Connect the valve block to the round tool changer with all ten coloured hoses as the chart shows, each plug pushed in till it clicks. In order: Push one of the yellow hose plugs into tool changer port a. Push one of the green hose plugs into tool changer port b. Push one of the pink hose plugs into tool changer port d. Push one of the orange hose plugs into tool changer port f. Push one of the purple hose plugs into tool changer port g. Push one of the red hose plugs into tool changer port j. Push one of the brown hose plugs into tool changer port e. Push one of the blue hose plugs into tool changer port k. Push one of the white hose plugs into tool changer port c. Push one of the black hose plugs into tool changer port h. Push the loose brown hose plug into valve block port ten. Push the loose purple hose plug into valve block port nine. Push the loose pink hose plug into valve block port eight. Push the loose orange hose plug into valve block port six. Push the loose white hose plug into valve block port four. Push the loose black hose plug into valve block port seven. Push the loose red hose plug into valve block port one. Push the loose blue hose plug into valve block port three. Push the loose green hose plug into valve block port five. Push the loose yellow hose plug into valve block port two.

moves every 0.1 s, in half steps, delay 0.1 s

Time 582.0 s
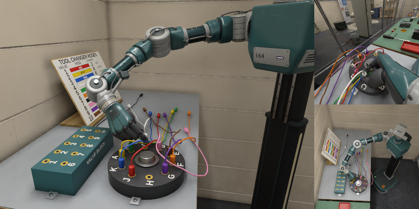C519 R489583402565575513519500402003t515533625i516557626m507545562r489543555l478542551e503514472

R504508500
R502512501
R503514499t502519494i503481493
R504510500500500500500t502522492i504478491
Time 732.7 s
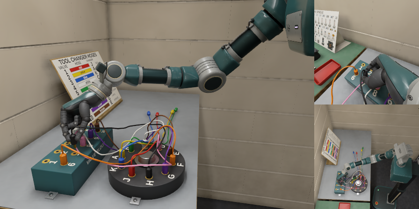C519 R441574383503582443400500494002t515535624i516558626m506545562r490543556l478542551e545538431

R503500499t502523491i505473488
Rt501515495i503481493
Rt501512497i502484495
Ri503484495
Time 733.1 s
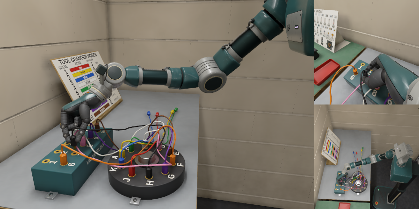C519 R441574383503582443400499494002t514534624i516558626m506545562r490543556l478542551e546539431

hold
Rt502515495i503484494
hold
hold
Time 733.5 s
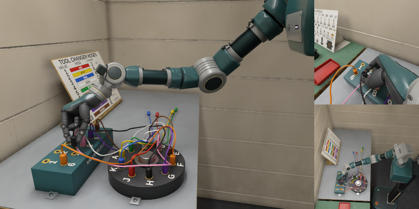C519 R441574383503582443400499494003t514532625i517557626m506545562r490543556l478542551e546539431

R502500496
hold
hold
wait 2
R498506495499500497500
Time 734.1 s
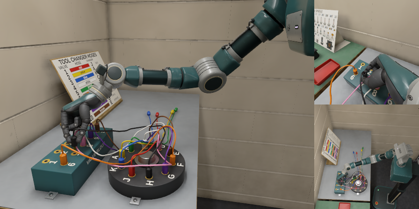C519 R441574383503582443400499494003t514532624i517557626m506545562r490543556l478542551e546539431

R497514496498500495500
R497514496
R501512498501500498500
R503512499
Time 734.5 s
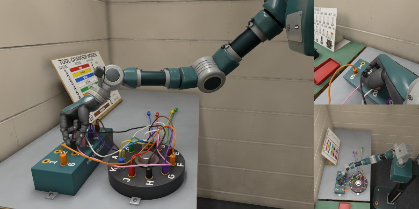C519 R441576383505581442400502494003t514532624i517557626m506545562r490543556l478542551e544538430

R503512499
Rt502517495i502483494
R504506497t503520494i503480492
Rt503523492i504477490
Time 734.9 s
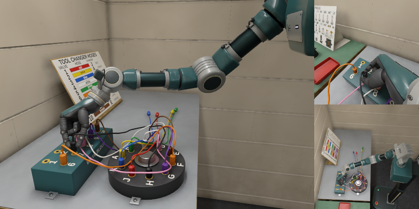C519 R441578383505582443400502494003t514532624i516557626m506545562r490544556l478542551e544538430

Rt504525491i504475489
Rt504528489i503473487
Rt505530487i506470485
hold
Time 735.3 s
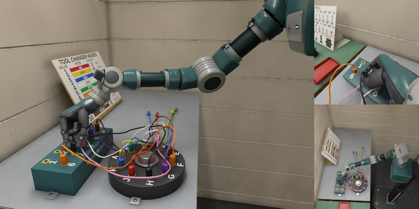C519 R441578383505582443400502494003t514533625i516556626m506545562r490544556l478542551e544538430

R504508497
R504512497
R504514497
R504514497
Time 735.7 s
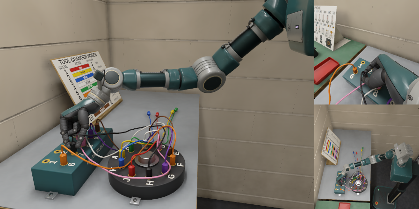C519 R441578382505582443400502494002t514533624i516556626m506545562r490544555l478542551e544538429

R504514497
hold
hold
R507514499500500509500t504533485i507467482
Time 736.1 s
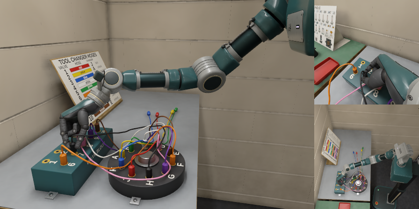C519 R440578382505582443400502494002t515533624i516556626m506545562r490544555l478542551e544538429

R507516499497500521500t504536484i507465481
R511524501498500529500t504536483i508464480
R512532502498500529500
R510538503499502515500
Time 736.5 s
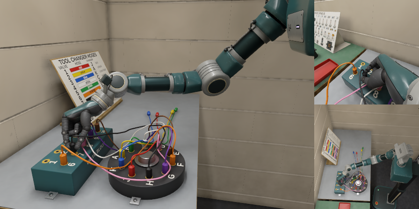C519 R441579383491581442401485493002t518533624i516556626m506545562r490544555l478542551e550543430

R509540500500502504500
R510544499
R511546497
R511546497
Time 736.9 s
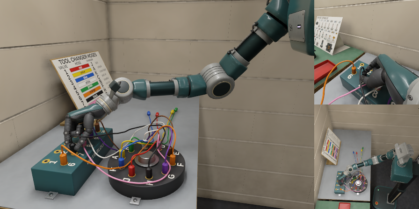C519 R440580383486580441403479494001t522534624i516556626m506545562r490544555l478542551e551543429

hold
hold
hold
hold
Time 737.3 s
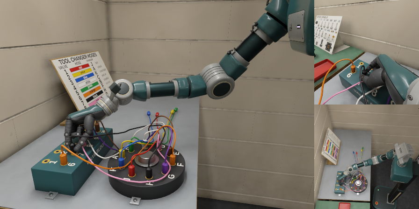C519 R440581384486580441402479494000t525536623i516557626m506545562r490544555l478542551e551544429

hold
R507518495499500497500t496530486i507467482m500500501r500499501l500500501
R502504496500500500500t495515495i504482492m500500502r500498504l500500503
R502502496t491498500i500501498m500497507r500497508l501498506
R503502495t491493500i498509499m500499510r500498507l501497507
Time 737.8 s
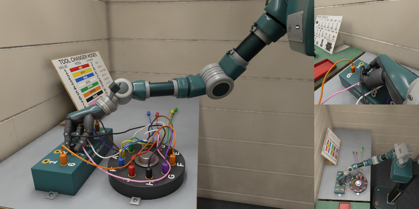C519 R440581384487580442402479493002t525534624i518557626m506545564r490543556l478542553e551544429

R504500493504502493500t489494500i496510499m500500509r500498506l501498506
R504500493509502487500t492495500i498509500m500500502r500499505l501499504
R503496490512502482500t495497500i500503500m500500502r499499505l500500503
R506494489514502478500t499500500r499499506l500500501
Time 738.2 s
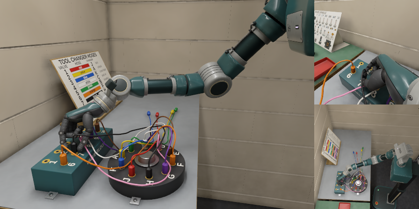C519 R440580384492584446401486493013t513527624i515567625m507543573r490541563l479539560e550543430

R505492491515502481500t502501500i500499500r500499506
R503494495512502486500r500499505l500500499
R500496496507500492500t502501500r500499503
R502498496r500499500
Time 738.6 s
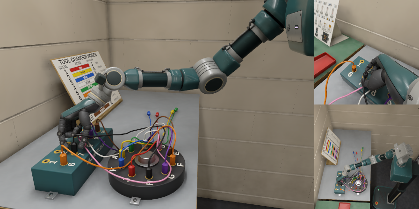C519 R441579383502589454400499493013t514527624i515567625m507543574r490540570l478539560e545539429

Rr500500498
Rt500502500i500499500r500501496
Rt500504500i500496500
Rt500504500
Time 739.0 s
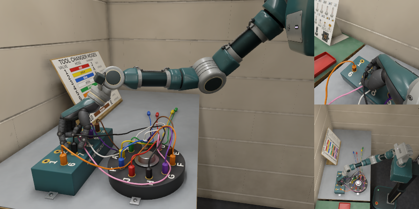C519 R441579383503589455400500493011t515528624i515566625m507543574r490540567l478539560e544539429

Rt500504500i500496500
Rt500504500i500496500
Rt500504500i500496500
Rt500499500i501496500
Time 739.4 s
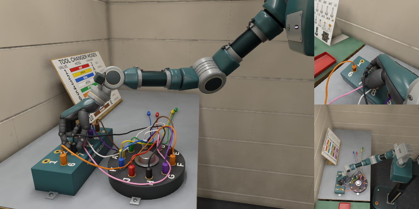C519 R441579383503589455400500493004t515533625i515561625m507543574r490540566l478539560e545539429

Rt501506498i501495498
Rt502519493i503483493m500500497r500500498l501501498
Rt503531486i505473486r500500497
Rt504534484i506470484m500500497l501501497
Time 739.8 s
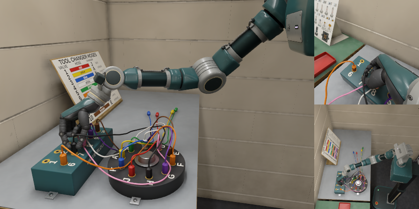C519 R441579383503589455400500493002t515534624i516559625m507543573r490540565l479539559e544539429

Rm500500497r500500497
Rt505532485m500500497r500500497l501500498
R501504498m500500497r500500497l500500498
R503510499m500500497r500500497l500500498
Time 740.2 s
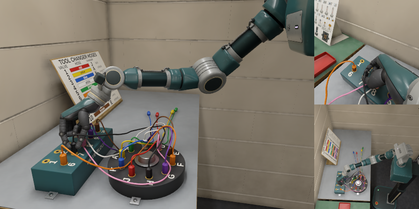C519 R441579383503589455400499493001t515535624i516559624m507544569r490540562l479540556e545539429

R504516500
R504524502m500500497r500501497l500501498
R504530500
R506534501i506469484m500500497r500501498l500501498
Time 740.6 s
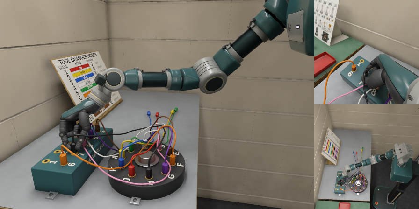C519 R441580383502589454400498493001t517535624i516559624m507544565r490541558l478541553e544539429

R506536501
R507536499m500501498r500501499l500501499
hold
hold
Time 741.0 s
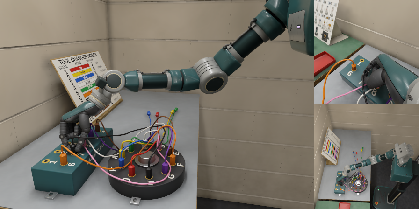C519 R441581383501589454400498493001t519535624i516558624m507544563r490542556l478542551e544539428

hold
hold
R505516498501500498500r500501500
R502504496500500500500t500525489i504477489m500500502r500500501l501499501
R500502496t498509497i501492497m500500504r500497503l501497503
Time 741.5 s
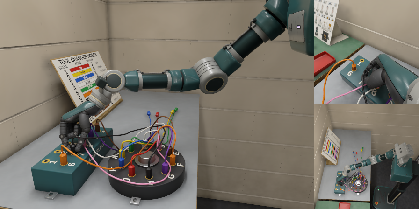C519 R441581383501589454400498493002t518535624i516558624m507545563r490543556l478542551e545539428

R501498498t497498500i499503500m499499509r500498506l501498507
R505480507t497490501i499511501m499499506l500499504
R508456523t497489500i499513501r500500505l500500503
R515436544504500500500i499509501m500500502r500500504l500500502e507488549
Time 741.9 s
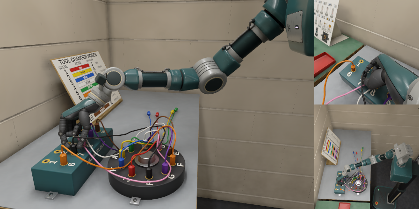C519 R441576385501589454400498493014t515526624i515567625m506544571r490541562l478540557e545539431

R524428561511500501500t499497500i499502500m500500502
R533434573521500500500t500501500i500499500m500500502r500500502l500500502
R540446577530502498500m500500502
R545458581535502499500m500500502
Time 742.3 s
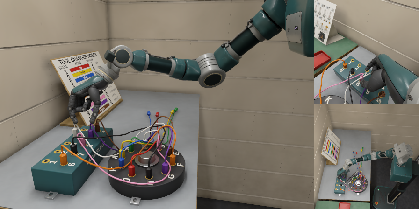C519 R447563402500595467400498494018t515524624i515570625m506543573r490540566l478539559e549536445

R545466584535502499500
R548476588534502500500
R550484589532502499500
R552490589531502497500
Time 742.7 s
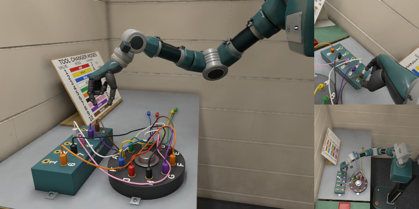C519 R456557419499599489400499496017t515524624i515570626m506543574r490540566l478539560e554533454

R552494589530502498500
R552500588530502498500
R552506588530502498500
R551510587530502498500
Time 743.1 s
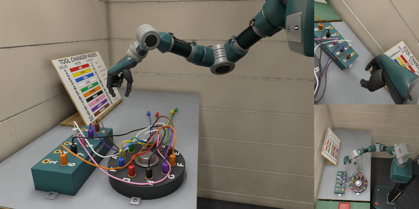C519 R468556441500599512400501498017t515524624i515570626m506543574r490540566l478539560e565529466

R551514587530502498500e557476542
R553520586531502497500
R553522586531502497500
R553528583530502498500
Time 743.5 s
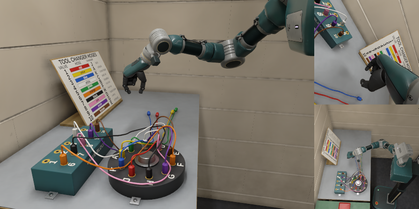C519 R480561464503593537400503500017t515524624i515570626m506543574r490540566l478539560e580524476

R551532582530502498500
R550540580533502498500
R549546577536502497500
R546552570537502495500
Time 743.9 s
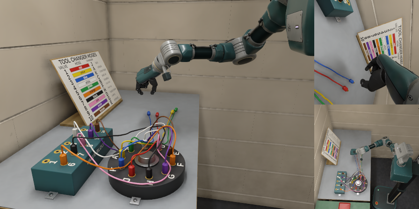C519 R491569483505581558400504503017t515524624i515570626m506543574r490540566l478539560e592522480

R541558563539504496500
R534564550538504498500
R526568537533502498500
R517562523524502497500e497524485
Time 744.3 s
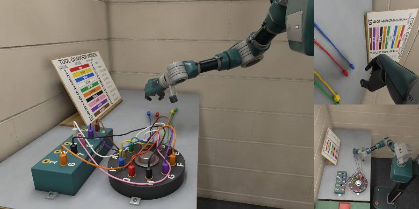C519 R498580495509565576400506506017t515524624i515570626m506543574r490540566l478539560e596524478

R510552510513500498500
R505528503
R504508497502500501500
hold
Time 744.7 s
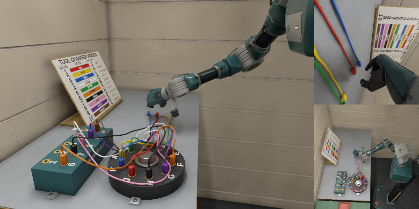C519 R500589498509557581400506507017t515524624i515570626m506543574r490540566l478539560e595529475

hold
hold
R498512499500502500500
R500526500
R501534498
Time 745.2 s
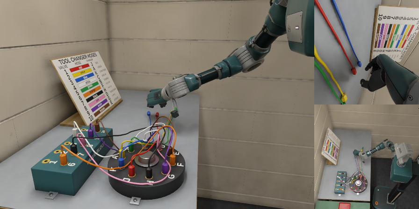C519 R500590498510557581400506508017t515524624i515570626m506543574r490540566l478539560e595529475

R501536498
R502536496
R504532497
R504520497
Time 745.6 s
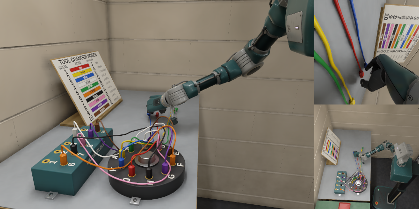C519 R500598498510557581401506508017t515524624i515570626m506543574r490540566l478539560e594533472

hold
hold
Rt500502500i500497500
Rt500504500i500495500
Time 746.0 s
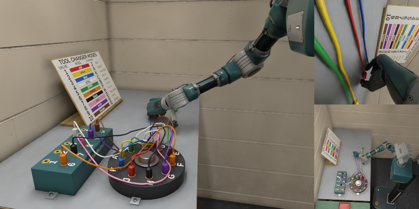C519 R500600498510557581400506508017t515524624i515570625m506543574r490540566l478539560e593534471

Rt500504500
R504504497t500504500i501494500
Rt500504500i501493500
Rt500504500i501493499
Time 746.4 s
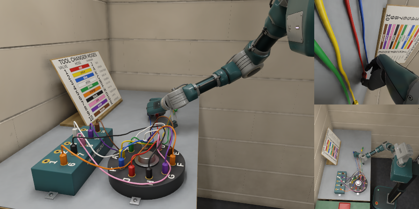C519 R499600498509557582400505508011t515529624i514568626m506543574r490540566l478539560e593534471

Rt500504500i501491499
Rt500504500i501491499
Rt500504500
Rt500504500i501491499
